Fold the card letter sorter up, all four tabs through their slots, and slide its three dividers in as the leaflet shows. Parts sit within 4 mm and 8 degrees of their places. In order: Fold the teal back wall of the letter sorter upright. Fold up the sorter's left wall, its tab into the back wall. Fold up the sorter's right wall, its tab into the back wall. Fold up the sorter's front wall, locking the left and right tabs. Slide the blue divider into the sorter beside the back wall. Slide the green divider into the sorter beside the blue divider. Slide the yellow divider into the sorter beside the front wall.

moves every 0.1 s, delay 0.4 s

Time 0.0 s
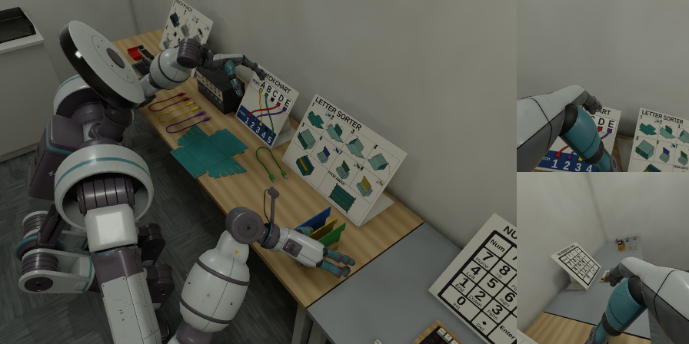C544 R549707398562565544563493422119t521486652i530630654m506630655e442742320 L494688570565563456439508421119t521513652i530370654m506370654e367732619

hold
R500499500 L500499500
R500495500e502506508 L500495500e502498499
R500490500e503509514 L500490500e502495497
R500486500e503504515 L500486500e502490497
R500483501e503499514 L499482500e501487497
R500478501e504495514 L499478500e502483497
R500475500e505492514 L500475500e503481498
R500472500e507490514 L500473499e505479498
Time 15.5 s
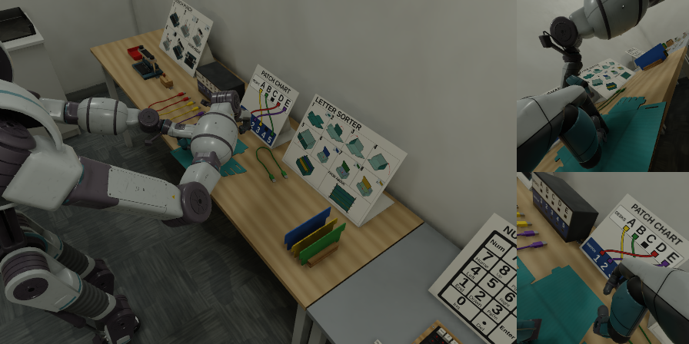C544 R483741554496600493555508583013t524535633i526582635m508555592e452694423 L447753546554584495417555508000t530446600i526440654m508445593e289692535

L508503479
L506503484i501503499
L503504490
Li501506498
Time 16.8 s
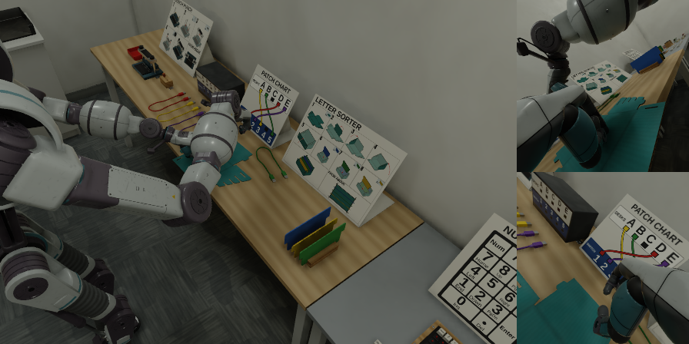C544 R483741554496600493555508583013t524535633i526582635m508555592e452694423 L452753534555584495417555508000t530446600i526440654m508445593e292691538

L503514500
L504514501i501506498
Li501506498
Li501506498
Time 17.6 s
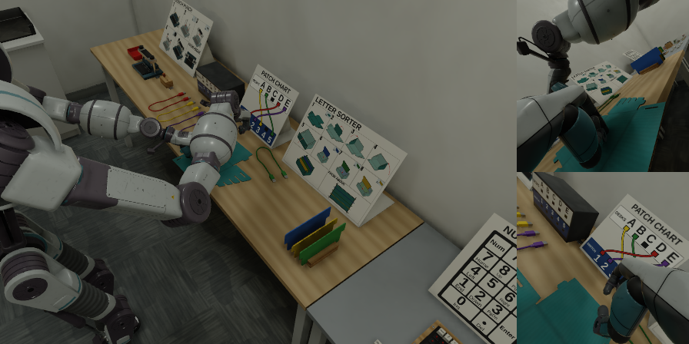C544 R483741554496600493555508583013t524535633i526582635m508555592e452694423 L452753534555583494417556508000t530446600i526441654m508445593e293691539

R509520503500499500500 Li500502499
R511526503
R510526502
R507521501 Li500502500
R503515501 Li500501500
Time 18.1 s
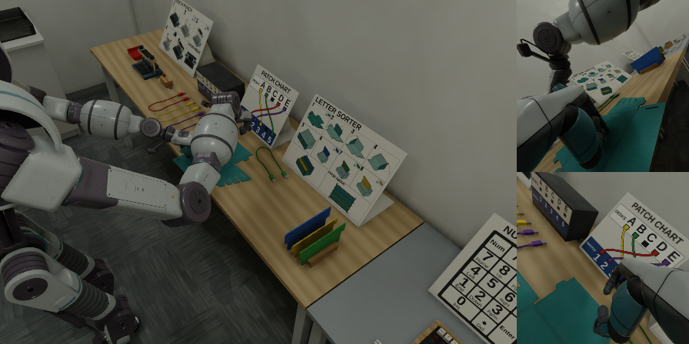C544 R484743554496600493555508583013t524535633i526582635m508555592e452694423 L453753534555583494417555508000t529446600i526441653m508445593e293690539

R501512501 Li500502499
R501510501 L502514501
R502506501 Li501504499
Li500502499
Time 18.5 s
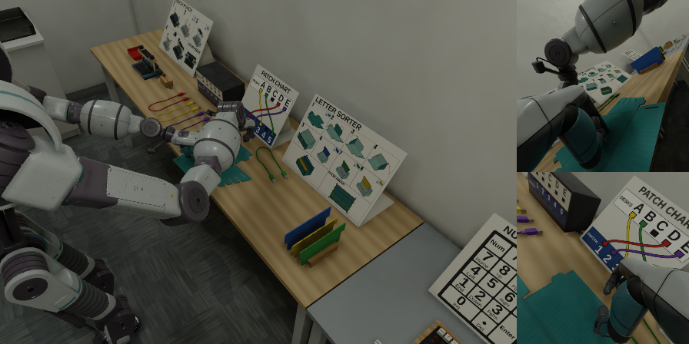C544 R487752554495600493554508584013t524535633i526582635m508555592e451695424 L452753534555583494417555508000t529447600i526441653m508445593e293690539

Li500503499
Li501505498
hold
hold
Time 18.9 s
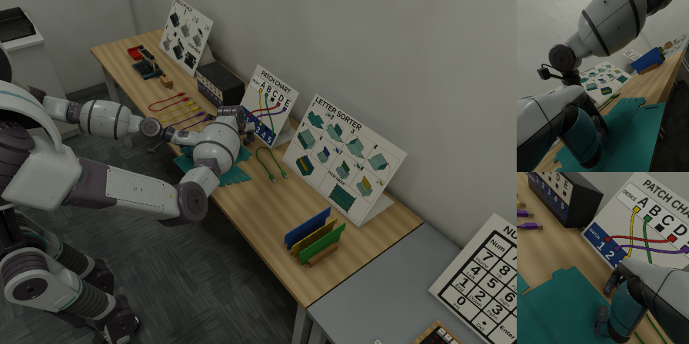C544 R487757554496600493554508584013t524535633i526582635m508555592e450695424 L452753534555583494417556508000t530446600i526440654m508445593e293691539

R502503502 Li501506498
R503503502
R502502502
Li500503499
hold
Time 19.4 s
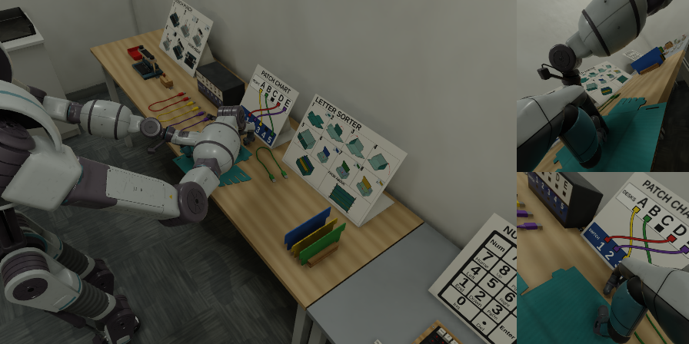C544 R487757554496600493554508584013t524535633i526582635m508555592e450695424 L453753534555583494417556508000t530446600i526441653m508445593e293691539

hold
R501503502
R502505502 Li500503499
R502506501
R501502501
Rm500500501
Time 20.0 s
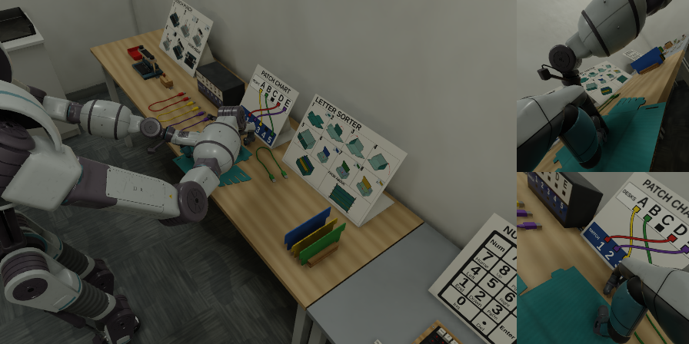C544 R487757554496600493554508584013t524535633i526582635m508555592e450695425 L453753534555583494417556508000t529446600i526441653m508445593e293691539

Ri500500501
hold
hold
hold
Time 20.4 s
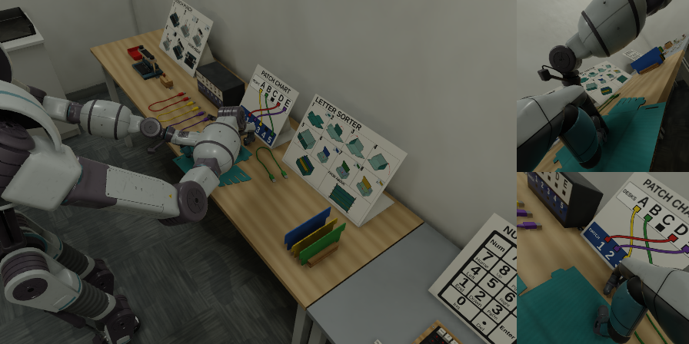C544 R487757554496600494554508584013t524535633i526582635m508555593e449695425 L452753534555583494417555508000t529446600i526441654m508445593e293690539

Li500502499
R497503497i499500500 L501515500
R492503493
R490503491 Li500501500
R492503493
hold
R499505500499499501500i501492498
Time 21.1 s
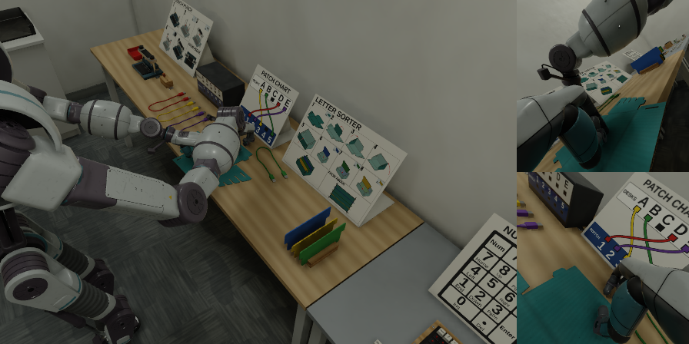C544 R486757553496600494554508584013t524535633i526581635m508555593e449696424 L453753534555583494417555508000t529446600i526441653m508445593e293690539

R499506500i501490497
R498505499i501489497 Li500502499
Ri502488497
Ri502487497
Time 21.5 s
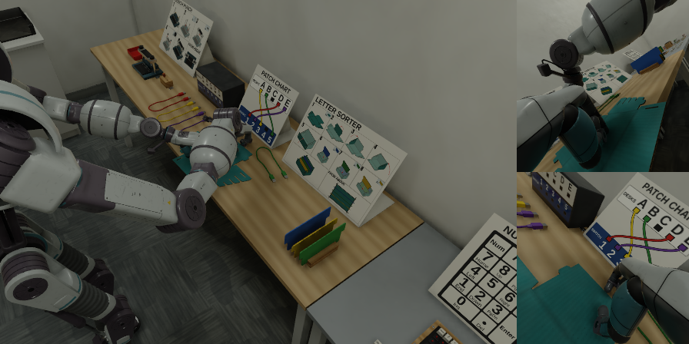C544 R484757551496600494555507583017t524535633i525589637m508555593e448698421 L452753534555583494417555508000t529446600i526440654m508445593e293690539

R497503499i502485496 Li500501500
R497501499 L501514500
R498498499i503483494
R498495499i503482493 L502513500
R497492498i503481493
R496491498i503481492
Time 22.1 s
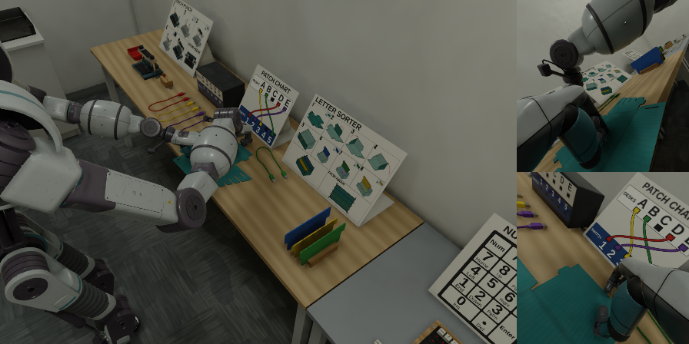C544 R484757552496600494555507584017t524534633i525588637m508555593e449698421 L452753534555583494417555508000t529446600i526441653m508445593e293690539

R496490497
R495489497i504481491
R495489496i504481491
R494489496
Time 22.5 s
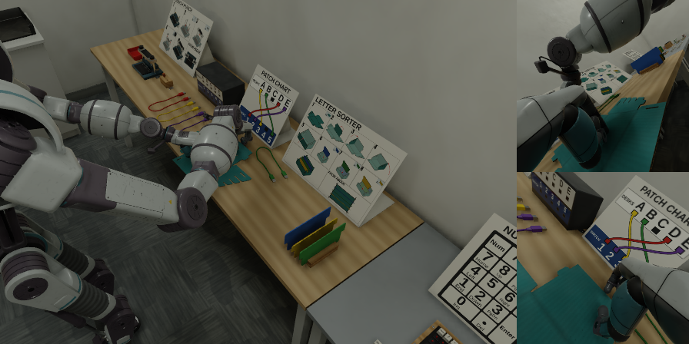C544 R485754552496600494555507583016t524535633i525587637m508555593e449697421 L453753534555583494417555508000t529446600i526441654m508445593e293690539

R495495496
hold
R498506498i500494498
Ri500496500 L501514501
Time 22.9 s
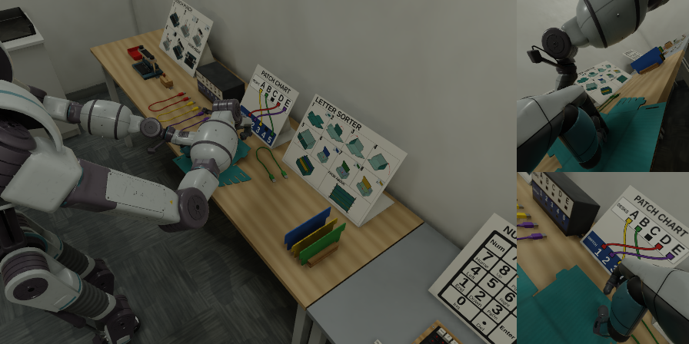C544 R484747552496600494555507583013t524535633i526581635m508555593e450697420 L453753534555583494417555508000t529446600i526441653m508445593e293690539

Ri500498501
Ri499499502
Ri499500502
Ri499500501
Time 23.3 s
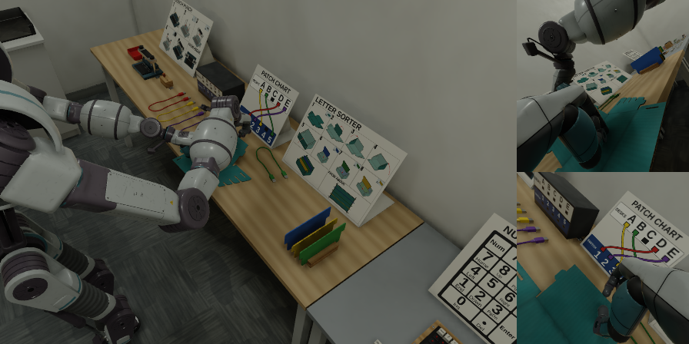C544 R483744551496600494554507584009t524535633i528573630m508555593e451697420 L453753534555583494417555508000t529446600i526441654m508445593e293690539

Ri499500501
hold
Ri500499500
hold
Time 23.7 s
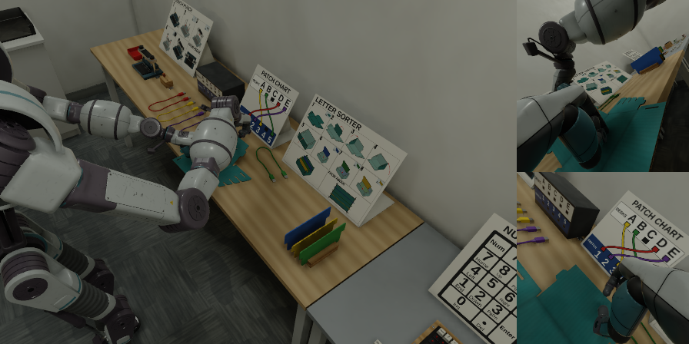C544 R483744551496600494554507584011t524535633i527577634m508555593e451697420 L452753534555583494417555508000t529446600i526440654m508445593e293690539

R501502500i500498499
R502499502
R508506503498499501500
R516523503496499502500
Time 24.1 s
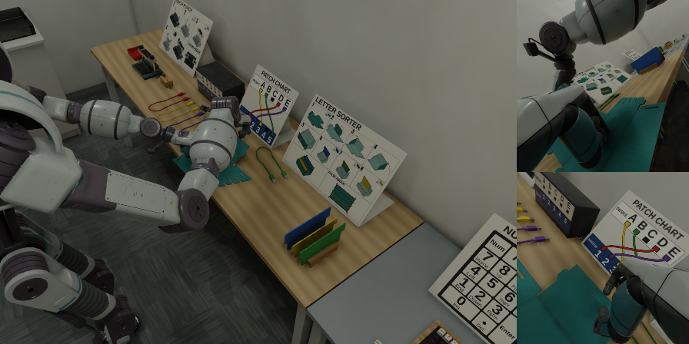C544 R483744550496600494554507584013t524535633i526581636m508555593e451697420 L452753534555583494417555508000t529446600i526440654m508445593e293690539

R517534501495500503500
R513533499496500503500i499501500 L501515501
R505523497498500502500i499502500
R498512494i499503500
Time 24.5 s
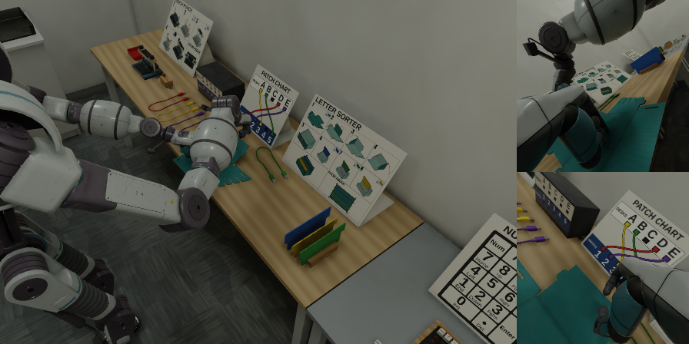C544 R483744551496600493554508584012t524535633i526580635m508555593e451696421 L452753534555583494417555508000t529446600i526440654m508445593e293691539

R494501494
R495493496500500499500i500499500
R495488497501502499500
R494485496501505499500i501494499 Li500501499
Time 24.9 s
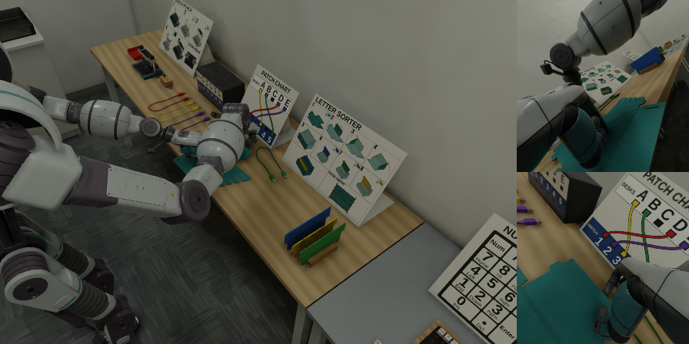C544 R489756550491599487553516583012t524535633i526580635m508555593e451694425 L452753534555583494417556508000t529446600i526440654m508445593e293690539

R492484495501507499500i501493498
R489484494502509499500i501491498
R487485492503509499500e495510486 L501515500i499500500
R485486490505509499500i502490498 Li499499500
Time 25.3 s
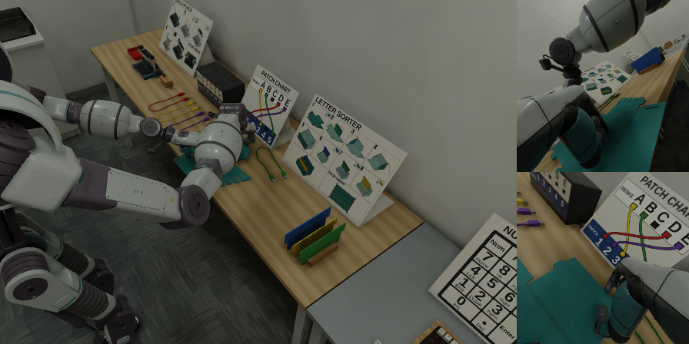C544 R487752548493599488554514583016t524535633i525587636m508555593e451696421 L452753534555583494417556508000t529446600i526440654m508445593e293690539

R484489489506510500500i502489498
R482493488506510501500i502489497 Li500500499
R480497487506510501500i501489498e488515479
R479500486506510501500i501491499e495511476 Li500499500
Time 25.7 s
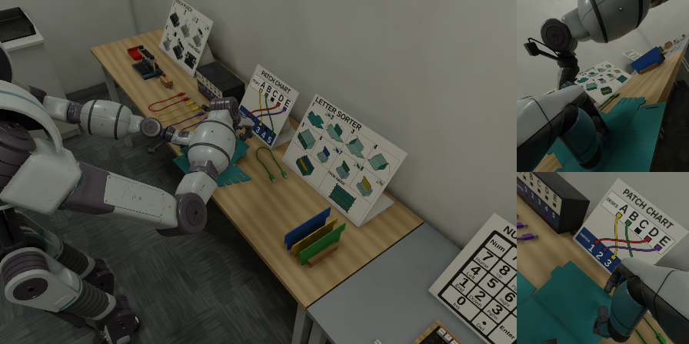C544 R483743546494600494565509576016t524535633i525586636m508555593e449699417 L453753534555583494417555508000t529446600i526441653m508445593e293690539

R483498489506509500500e497508479
R485501491505508501500i500498499e491509484
R487503492504507501500i500499499e487510487 Li499498500
R488504493503505501500i500501500m500500501e488509490
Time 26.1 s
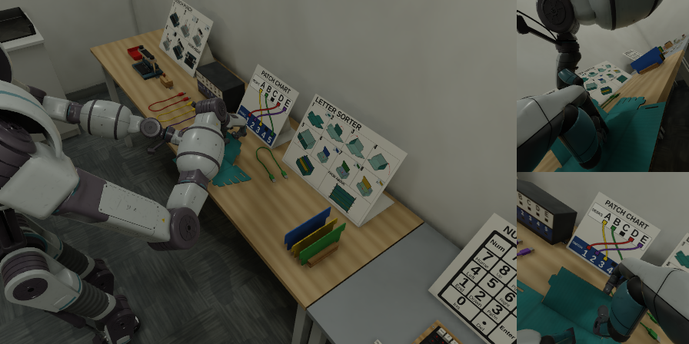C544 R476738541494600506576501566011t524535633i526578634m508555593e444705409 L452753534555583494417555508000t529446600i526440654m508445593e293690539

R492504496502503501500 Li499497500
R497505499i500502500 L502514501
Li499497500
Ri499502500 Li499496501
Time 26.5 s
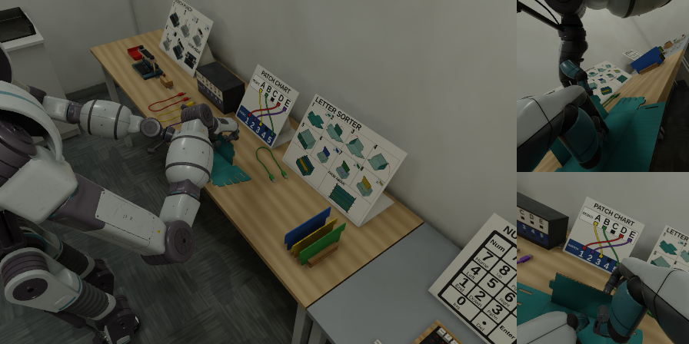C544 R469736537495599515583496555010t524535633i526577634m508554592e441709401 L452753534555583494417555508000t529446600i526440654m508445593e293690539

Ri499503501
Rt500503500i500497501
Rt500505500
Ri501495500 Li499495501
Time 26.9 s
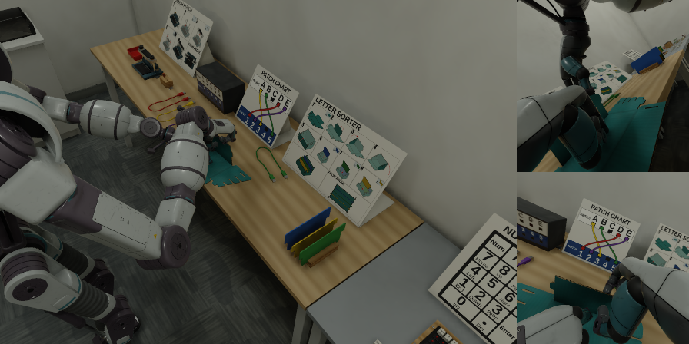C544 R467736535495598518585495553011t524535633i526579634m508554592e439711399 L452753534555583494417555508000t529446600i526440654m508445593e293690539

Rt500503500i500500499
hold
Rt500502500 Li499494501
Rt500503500
Rt500503500
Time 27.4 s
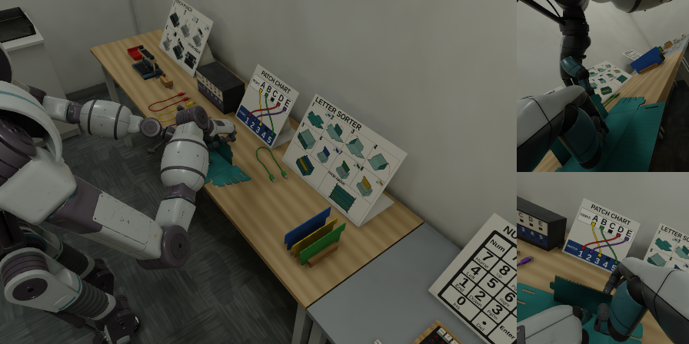C544 R467736535495598517585495553007t524539633i526577636m508554592e439711399 L452753534555583494417555508000t529446600i526440654m508445593e293690539

Rt500503500i500500501
Rt500503500 Li498493501
Rt500503500
Rt500503500
Rt500503500 Li498493501
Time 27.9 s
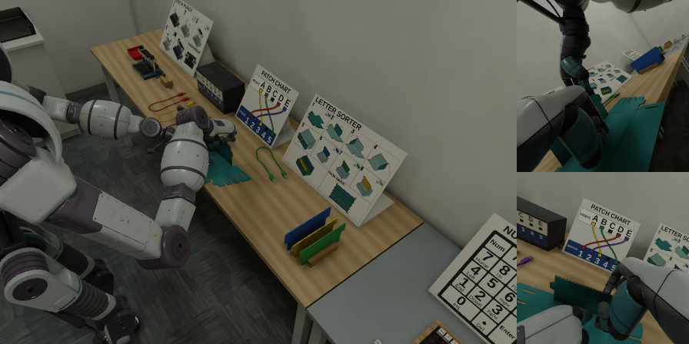C544 R467736535495598517585495553004t524542633i526578635m508554592e439711399 L452753534555583494417555508000t529446600i526439654m508445593e293690539

Rt500503500
Rt500503500 Li498493501
Rt500503500 Li498492501
Rt500503500
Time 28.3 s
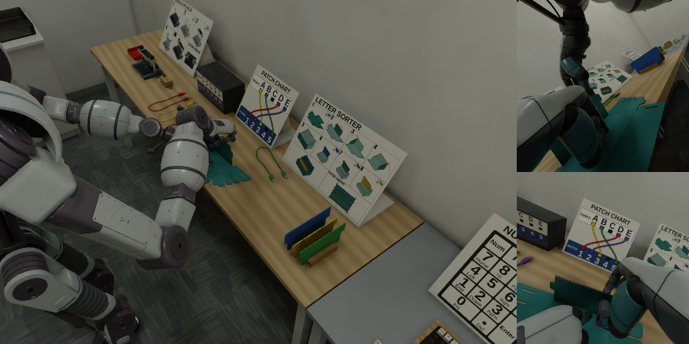C544 R467736535495598517585495553000t524546633i526578636m508554592e439711399 L452754534555583494417555508000t529446600i526439654m508445593e293690539

Rt500500499i500497499
Rt501506496i502490496m500500498
Rt502513491i503483492m500500496
Rt503517489i504480489m500500496 Li498492502
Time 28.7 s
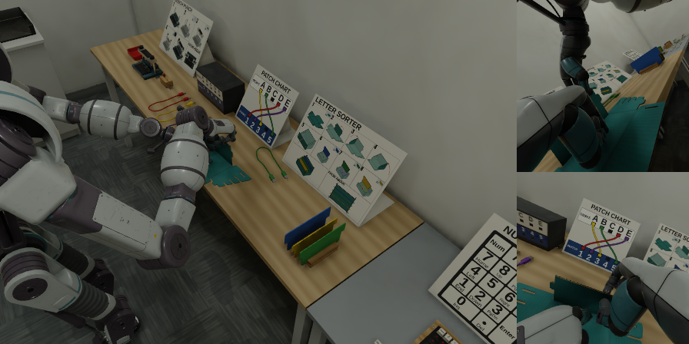C544 R467736535495598517585495553000t524549634i526578636m508554592e439711399 L452754534555583494417555508000t529446600i526439654m508445593e293690539

R500503502i503483490m500500496
Rt503516491i504482490m500500496 Li498492501
Rm500500496
Rm500500496 L502514500i499495501
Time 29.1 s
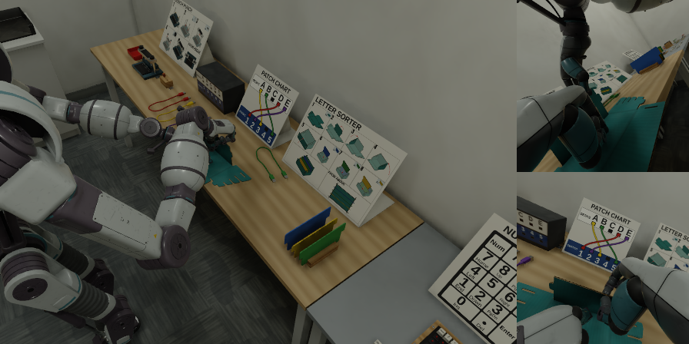C544 R467736535495598517585495553000t525554631i527573634m508554589e439711399 L452754534555583494417555508000t529446600i526439654m508445593e293690539

Rt506516490i504482489m500500496
L502515500
Rm500501497
Li499496500
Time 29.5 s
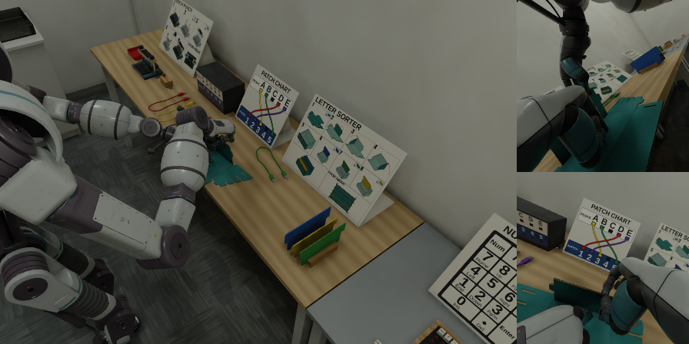C544 R467736536495598518585495553000t522554631i527573635m508555584e439711400 L452754534555583494417555508000t530446600i525436655m508445593e293690539

R502505500
R503508501
R504510502
R505511502
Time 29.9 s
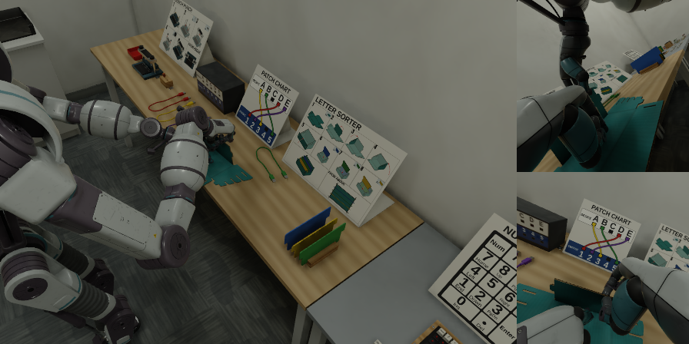C544 R467736536495598518585494553000t522554631i527573635m509555580e439711400 L452754534555583494417556508000t530446600i525436655m508445593e293691539

R504512502 Li499497500
R503513501
hold
hold
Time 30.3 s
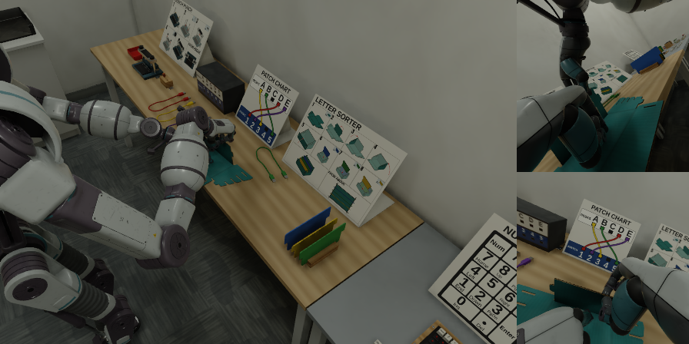C544 R467737536496598518585494553000t522554630i527573634m509556579e439711400 L452754534555583495417556508000t530446600i525437655m508445593e293691539

L502506500i499498500e500506494
L502498500e496508490
L502487500i500500499e495507491
R501512499 L499476502i499498500
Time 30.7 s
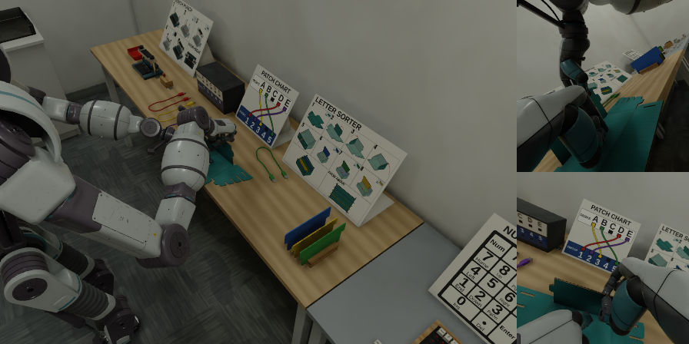C544 R468737537496598518585494553000t523554630i527573634m509556579e439710400 L452754534555583495417556508000t530446600i525436655m508445593e293691539

R500511498 L487472510500498503500i500499500
L475474517499495506500i500500501
L468480521499494508500
R500512498 L467485522499494508500i500501500
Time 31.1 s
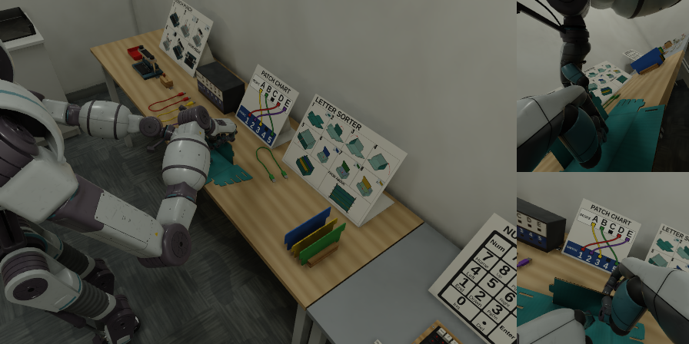C544 R469737537496598518585494553000t523554630i527573634m509556579e439711401 L452751534554584495416554508000t530446600i525438654m508445593e292693536

L472489518499495507500i500503499
R500513499 L480493513500497505500
L490498507500498503500i500501500
hold
